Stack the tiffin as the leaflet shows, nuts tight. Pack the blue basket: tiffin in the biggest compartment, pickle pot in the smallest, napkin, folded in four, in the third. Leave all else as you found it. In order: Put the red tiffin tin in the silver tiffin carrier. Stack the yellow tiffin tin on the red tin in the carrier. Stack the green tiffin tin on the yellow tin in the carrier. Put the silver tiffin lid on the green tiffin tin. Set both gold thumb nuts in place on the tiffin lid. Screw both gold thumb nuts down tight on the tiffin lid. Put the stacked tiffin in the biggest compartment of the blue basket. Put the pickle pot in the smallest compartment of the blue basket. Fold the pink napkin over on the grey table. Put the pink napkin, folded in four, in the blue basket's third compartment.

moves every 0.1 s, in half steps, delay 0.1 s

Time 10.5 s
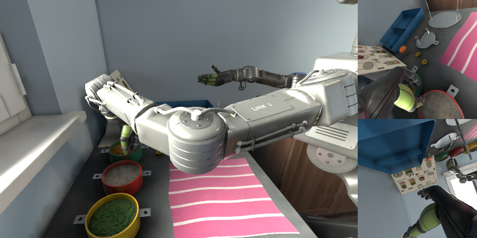C524 R535540487425474561435545439096t515488623i521606624m504606625r487607622l472604602e658555489 L458581372494597477474476407026t515474624i521433625m504432625r488432622l473429609e507536313

R460528481425496485500e454484498
R466522473428496484500e457484498
R472518469429498482500
R482518472432500479500
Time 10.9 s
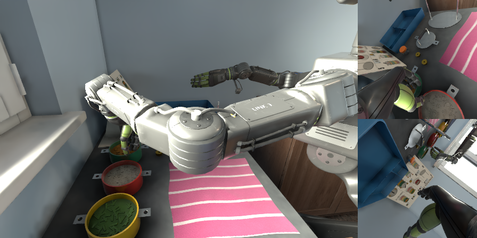C524 R526549483423518561440513421096t515488623i521606624m504606625r487607622l472604602e648552489 L458580372494597477474476407026t515474624i521433625m504432625r488432622l473429609e507536313

R496520480437502475500
R509520486442504473500
R518518486445506472500e490482502
R518512484447504473500e492482503
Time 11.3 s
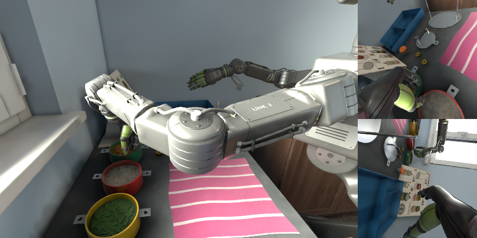C524 R524555478430557544439485422096t515488623i521606624m504606625r487607622l472604602e643549489 L458580372494597477474476407026t515474624i521433625m504432625r488432622l473429609e507536313

R519506483450504474500e490482502
R519500478454502476500e491488500
R520492476457500478500e491488500
R520490476461498480500e491488500
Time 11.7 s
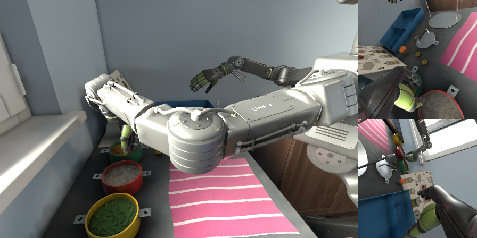C524 R528558473445581519432470433096t515488623i521606624m504606625r487607622l472604602e642545489 L458580372494597477474476407026t515474624i521433625m504432625r488432622l473429609e507536313

R519486478464498483500e496492500
R518484480467498485500e496492500
R516484481471498486500e494494499
R515482483475498488500e494494499
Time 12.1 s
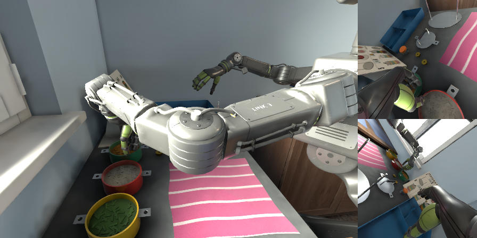C524 R532556467456590495429462441096t515488623i521606624m504606625r487607622l472604602e641543489 L458580372494597477474476407026t515474624i521433625m504432625r488432622l473429609e507536313

R513484486480498491500e496492500
R512486488484498492500
R509488491487498494500
R507490494491500496500
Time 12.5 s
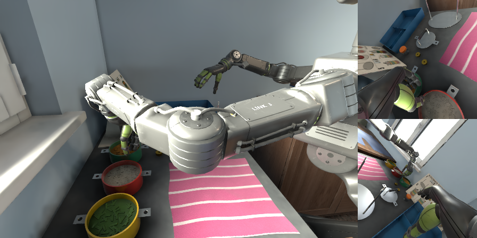C524 R535553463463591480427458446096t515488623i521606624m504606625r487607622l472604602e640542490 L458580372494597477474476407026t515474624i521433625m504432625r488432622l473429609e507536313

R504494497
R503496499498500499500
R503498499
hold
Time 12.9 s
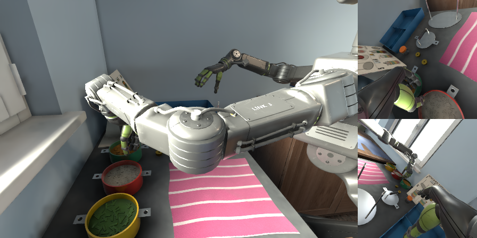C524 R535552462465591476426458448096t515488623i521606624m504606625r487607622l472604602e640542489 L458580372494597477474476407026t515474624i521433625m504432625r488432622l473429609e507536313

hold
hold
R504498500
R506496501
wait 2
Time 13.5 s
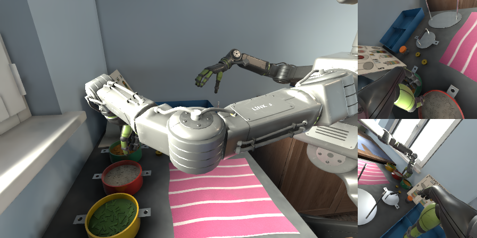C524 R536552463466591475426458448096t515488623i521606624m504606625r487607622l472604602e640542489 L458580372494597477474476407026t515474624i521433625m504432625r488432622l473429609e507536313

hold
Rt500511501i500489501m500488500r500488500l500491504 L504510491
L508522484499496502500
Rt500514501i500487500m500488500r500489500l500493503 L508528484
Rt500512500i500489500m500488500r500489500l501493503 L504524491
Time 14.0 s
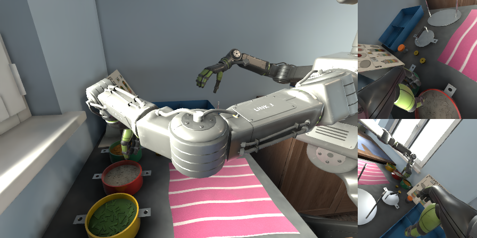C524 R536552463466591475426458448082t515498624i521595625m504596625r488596622l472596606e640542490 L459584370494597477475476406026t515474624i521433625m504432625r488432622l473429609e508536311

R503498499t500512500i500488500m500488500r500488500l501482503 L502514496
Rt500512500i500488500m500488500r500488500l500481502 L503504499
Rt500511500i500488500m500488500r500488500
Rt500510500i500490500m500489500r500489500
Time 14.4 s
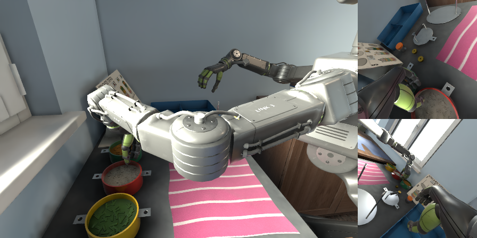C524 R536552462466591475426458448053t515513625i521580625m504581625r488582622l472577609e640542490 L459587369493597477475476406026t515474624i521433625m504432625r488432621l473429609e509536310

Rt500508500i500495500m500495500r500495500l500498500 Lr500499500
Rt500502500i500497500m500496500r500496500
Rm500499500 L502500501t500495500i500504500m500505500r500504500l500505500
Rt500507498i500495499m500496499 L502510501498498499500
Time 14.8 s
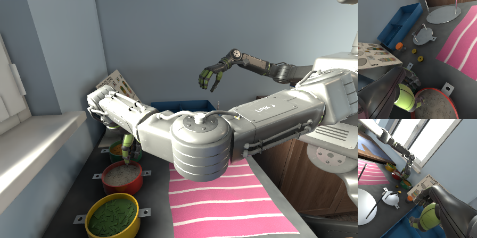C524 R536552462466591475426458448037t515521625i521572625m504572625r488573622l472575609e640542489 L459587369494597477475476406026t515474624i521433625m504432625r488432621l473430609e509536310

Rt500501500i500499500m500499500 L502518501i500504500m500505500r500505500l500505500
Rt500501500i500501500 L503514499500498500500t500496500i500504500m500505500r500504501l500505500
Rt500498501 Li500504500m500505500r499502501l500505500
Rm500501500 Lt500496500i500504500m500505500r499502501l500505500
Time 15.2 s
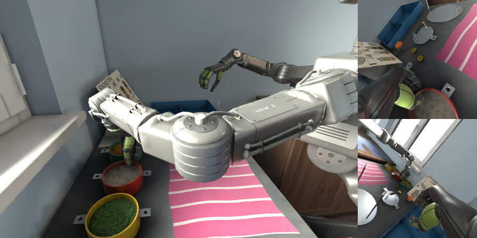C524 R536552462465591475426458448033t515523624i521571625m504571625r488572622l472574609e640542489 L459589369494597477477476406014t515468624i521438625m504439625r488442621l473437609e509537310

Lt500496500i500505500m500505500r500503501l500505500
Lt500496500i500505500m500505500r500503501l500505500
Lt500496500i500505500m500505500r500503501l500505500
Lt500495500i500505500m500505500r500503500l500505500
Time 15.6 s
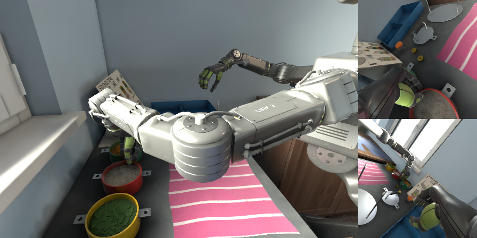C524 R536552462466591475426458448034t515522625i521572625m504572625r488572622l472574609e640542489 L459589370494597477476476406004t515464624i521444625m504446626r488446621l472443609e509537310

L504504497t500499500i500504500m500501500r500503501l500504500
Lt502485494i499507496m500504497r500502501l500504500
Lt504470485i499514493m500507495
Lt506460476i499519489m501510494
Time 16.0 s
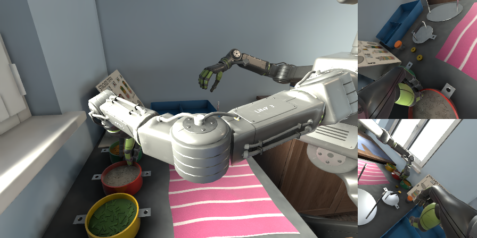C524 R535552462466591475426458448034t515522625i521572625m504572625r488572622l472574609e640542489 L459590369494597476477476406000t515461624i521447625m504448625r488450622l472448609e509537310

Lt505463478
Lt505463478i498521489m501512494r500501500l500501500
hold
hold
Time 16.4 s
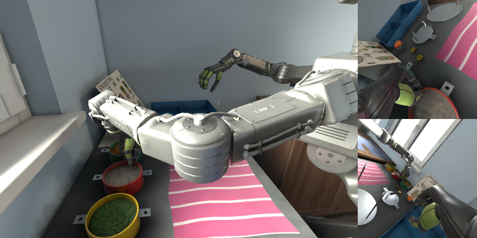C524 R535552462466591475426458448034t515522625i521572625m504572625r488572622l472574609e640542490 L459590369494597476476476406000t515459623i521447625m503448625r488451622l472450609e509537310

hold
L502474501
L504450502500498500500
L516426512499490502500
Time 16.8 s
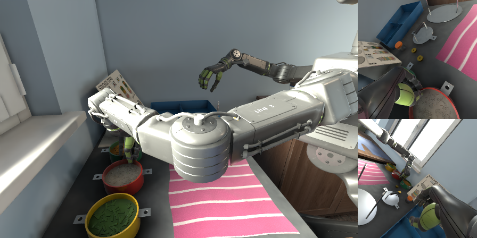C524 R535552462466591475426458448034t515522625i521572625m504572625r488572622l472574609e640542490 L459587369495597477476476406000t515459623i521447625m502448625r488452622l472450609e509537310

L534410522497480501500
L552402535497466501500
L565404546499456502500
L572414554500450500500
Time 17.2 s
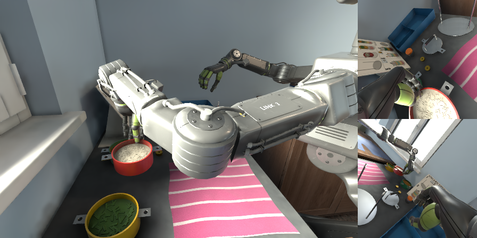C524 R536552462466591475426458448034t515522625i521572625m504572625r488572622l472574609e640542490 L467569375498597476495476403000t516459623i521447625m502448625r488452622l472450609e509533308

L576426555498446499500
L577446556498446499500
L577462556498446499500
L579478557498444499500e484498534
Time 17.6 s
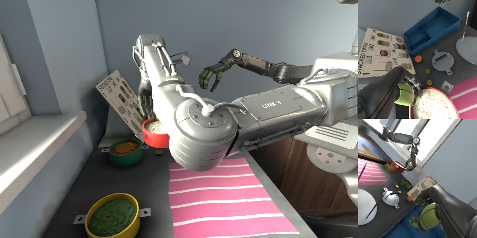C524 R536552462466591475426458448034t515522625i521572625m504572625r488572622l472574609e640542490 L483556387507597477532476408000t516459623i521447625m502448625r488452622l472450609e508531309

L580488555500444500500e482496542
L580492555500444500500
L578490554499444497500
L576486555499446497500t504464478
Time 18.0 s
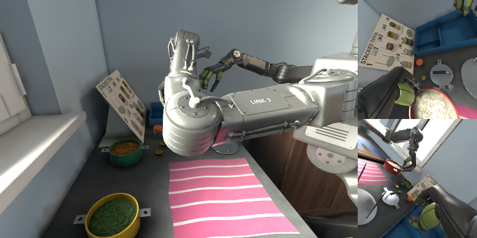C524 R536552462466591475426458448034t515522625i521572625m504572625r488572622l472574609e640542490 L500554399515597482566476429000t516459623i521447625m502448625r488452622l472450609e505531318

L575484553498448499500e481476588
Re500498500 L568482547498454499500e489456581
L560480541500458500500e495452573
L550484535500464500500e500454562
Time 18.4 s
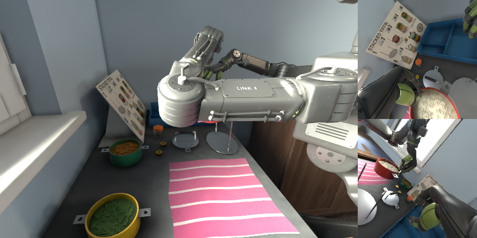C524 R536552463466591475426458448034t515522625i521572625m504572625r488572622l472574609e640541490 L515551410521597489587476456000t516459623i521447625m502448625r488452622l472450609e501526336

L542486528499472497500e503458550
L533490520499478497500t503465479m503512493e504472539
L524494516500484500500e503480530
L521498512501488498500e505480522
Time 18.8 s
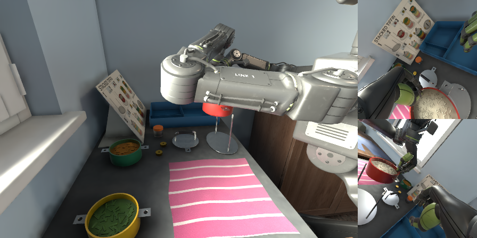C524 R536552462466591475426458448034t515522625i521572625m504572625r488572622l472574609e640541490 L523549416523597493594476474000t516459623i521447625m503448625r488452622l472450609e502518347

R503498499 L517502510499490497500e503486517
L512506508499494497500e502492510
L507512503e500496500
L504514500501498498500e500496496
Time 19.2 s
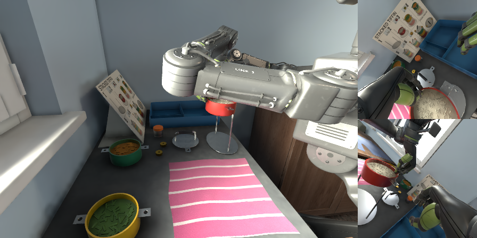C524 R536552462466591475426458448034t515522625i521572625m504572625r488572622l472574609e640541490 L526551418524597494595476480000t516459623i521447625m503448625r488452622l472450609e502515351

L501514498e501494494
L501508498
Lt502465480i498522489
hold
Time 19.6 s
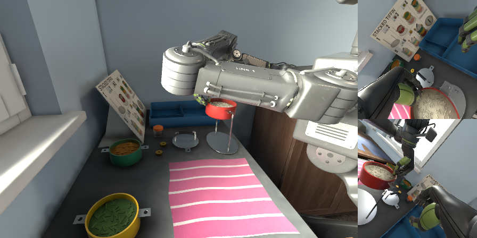C524 R536552462466591475426458448034t515522625i521572625m504572625r488572622l472574609e640541490 L526554418524597495595475481000t516459623i521447625m503448625r488452622l472450609e502514350

hold
hold
hold
hold
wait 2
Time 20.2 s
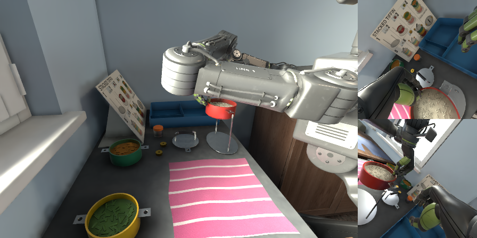C524 R536552462466591475426458448034t515522625i521572625m504572625r488572622l472574609e640541490 L526554418524597495595475481000t516459623i520447625m503448625r488452622l472450609e502514350

L503498499t501464479
hold
hold
hold
L510500502501504498500
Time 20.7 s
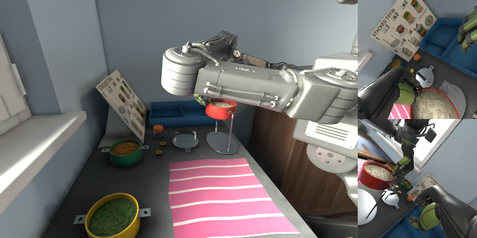C524 R536552462466591475426458448034t515522625i521572625m504572625r488572622l472574609e640541490 L526555418524597495595475481000t515459623i520447625m503448625r488452622l472450609e502514350

L516504508502506496500e501494503
L520506509501508494500e501492503
L518506508502508492500e502492501
L514504507
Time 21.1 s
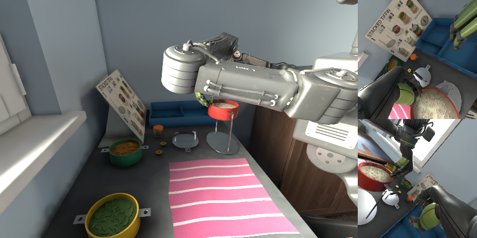C524 R536552462466591475426458448034t515522625i521572625m504572625r488572622l472574609e640541490 L529556420527596494593473476000t515459623i520447625m503448625r488452622l472450609e503513351

L511502505502504496500
L507500503
hold
L503496499
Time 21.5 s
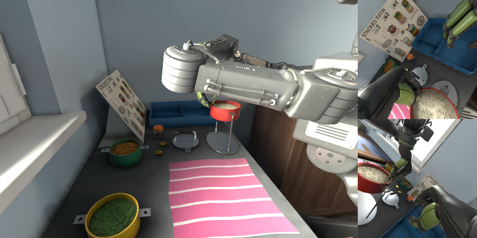C524 R536552462466591475426458448034t515522625i521572625m504572625r488572622l472574609e640541490 L531557421528596495592471474000t515459623i520447625m503448625r488452622l472450609e503513351

hold
hold
Lt501465479i499522488
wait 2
L500496500499496497500
L500496500499494497500
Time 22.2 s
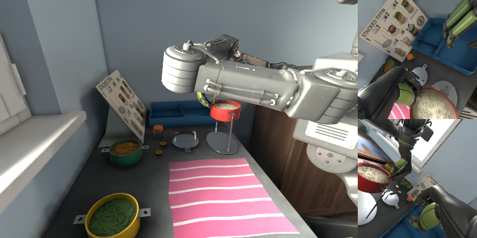C524 R536552462466591475426458448034t515522625i521572625m504572625r488572622l472574609e640541490 L531558421528596495592471474000t515459623i521447625m503448625r488452622l472450609e503513351

L502498501
L503500499
L503502499
L503502499
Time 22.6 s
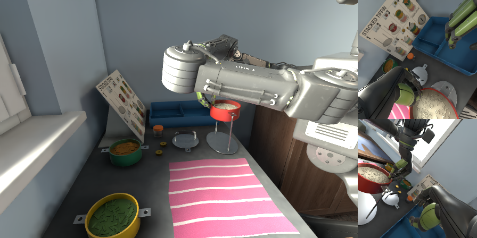C524 R536552463466591475426458448034t515522625i521572625m504572625r488572622l472574609e640541490 L531558421529596495593471476000t515459623i521448625m503448625r488452622l472450609e503513352

L503504499
L503506499
L501506498
L501504498
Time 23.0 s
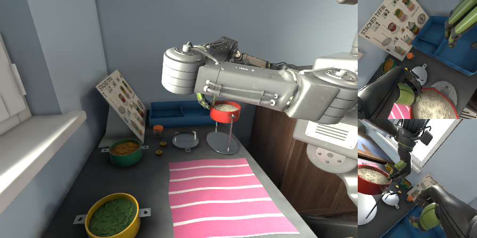C524 R536552462466591475426458448034t515522625i521572625m504572625r488572622l472574609e640541490 L531560421529596495593471476000t515459623i521448624m503448625r488452622l472450609e502514352

hold
hold
hold
L502522501498500499500
L502552501496498498500
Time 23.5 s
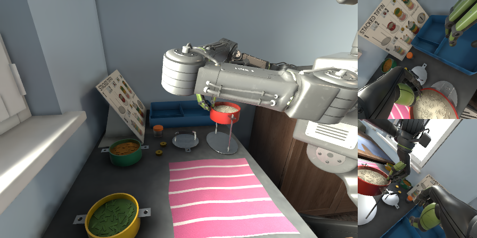C524 R536552462466591475426458448034t515522625i521572625m504572625r488572622l472574609e640541490 L531561421529596495593471476000t515460623i521448624m503448625r488452622l472450609e502515351

L503578499496498498500
L503590499497498501500e497538507
L503588499497498501500t501464480i498521489r501506496e499534511
L502572501498496499500
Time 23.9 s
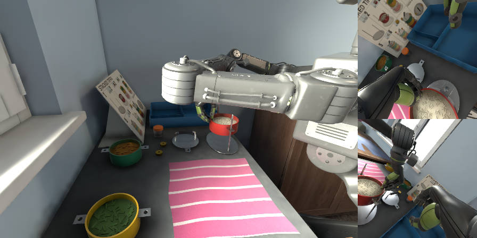C524 R536552463466591475426458448034t515522625i521572625m504572625r488572622l472574609e640541490 L531577421529595493593470478000t515460623i521448624m503448625r488451622l472450609e502522353

L503550499
L503528499498498499500t501464479r500502499
L503510499498500499500
hold
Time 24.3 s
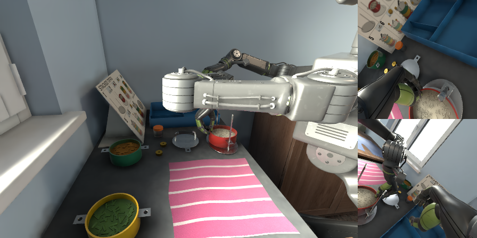C524 R536552462466591475426458448034t515522625i521572625m504572625r488572622l472574609e640541490 L531589421529595492593470480000t514460624i521448624m504449624r488454620l472450609e502527355

L501502498
hold
hold
hold
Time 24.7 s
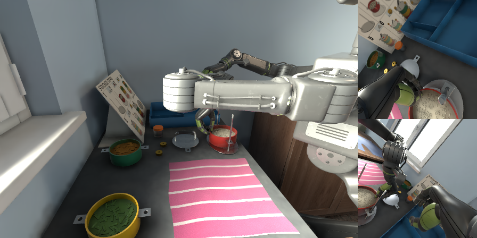C524 R536552462466591475426458448034t515522625i521572625m504572625r488572622l472574609e640541490 L531589421529595492593470480000t514460624i521448624m504449624r488454620l472450609e502527355

hold
hold
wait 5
Lt502463479m501512494
hold
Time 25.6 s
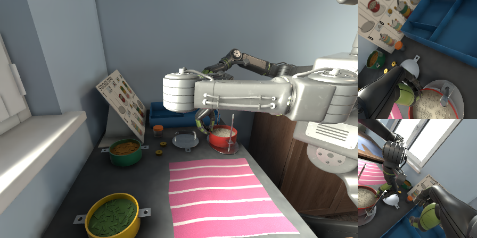C524 R536552462466591475426458448034t515522625i521572625m504572625r488572622l472574609e640541490 L531589421529595492593470480000t514460624i521448624m503449624r488454620l472450609e502527355

Lm503512493
L501496498m504513492
hold
hold
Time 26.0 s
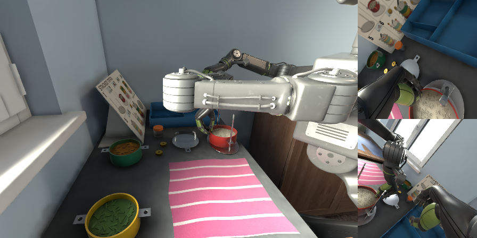C524 R536552463466591475426458448034t515522625i521572625m504572625r488572622l472574609e640541490 L531589421529595492593470480000t514460624i521448624m502449624r488454620l472450609e502527355

hold
hold
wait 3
L503498499500500500500t502467483i498518491m503511494r500501500
L503500499t500485495i499508497m501505498
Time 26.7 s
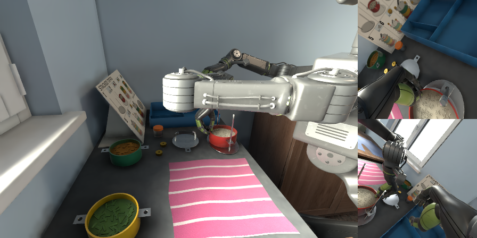C524 R536552462466591475426458448034t515522625i521572625m504572625r488572622l472574609e640541490 L531589421529595492593470480000t514460624i521448624m502449624r488454620l472450609e502527355

L501502498t500501500i500499500m499500500r500499500l500499500
L501504498t500502500i501497500m497498500r500497500l500497500
Lt500503499i501495500m499495500r500494500l500495500
Lt500512499i500484500m499487500r499481501l500483500
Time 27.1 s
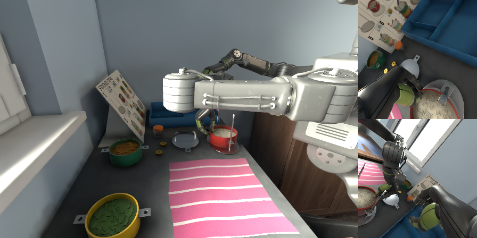C524 R536552463465591475426458448034t515522625i521572625m504572625r488572622l472574609e640541490 L531589421529595492593470480001t515464624i522446624m502448625r488452620l472448609e502527355

Lt500514500i500487501m500485501r500482501
Lt500509501i499491501m501489501l500490500
Lt500502501r500494500l501494500
Lm501499500
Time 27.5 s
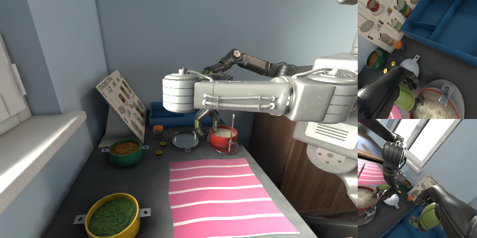C524 R536552462466591475426458448034t515522625i521572625m504572625r488572622l472574609e640541490 L531590421529595492593470480028t514476624i521433625m503433625r488433621l472433610e502528355

Lm501500500r500499500
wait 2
L502496501
L502494501
L501476498
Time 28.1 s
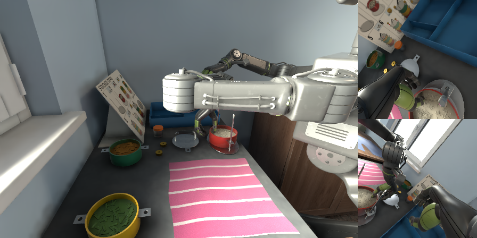C524 R536552462466591475426458448034t515522625i521572625m504572625r488572622l472574609e640541490 L531589421529595492593470480027t515475625i521432625m504432625r487432621l473430610e502528355

L500452496
L479440475502510501500
L453446445501520503500
L434466420502528501500
